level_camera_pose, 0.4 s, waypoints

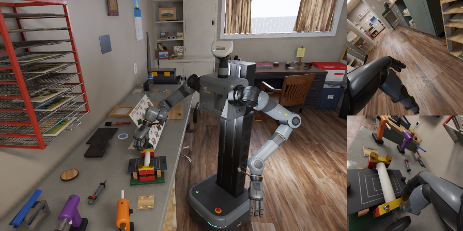R -210 703 1111, 0 100 -2, -70 -1 -71, 18, tips 14 29 123, 25 61 124, 6 67 126, -14 42 56. L 388 935 868, 0 100 1, 18 0 98, 96, tips 17 13 122, 29 -106 123, 6 -107 125, -18 -107 121. Base. Camera 1568, -2 41 91, 100 4 0
R447676528500600498430499429018t500500500i500500500m500500500r500500500 L597734467500600501518500598096t500500500i500500500m500500500r500500500 B500500500

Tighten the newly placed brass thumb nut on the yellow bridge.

R447676528500600499430499429033t501491500i501511500m500508499r500499504
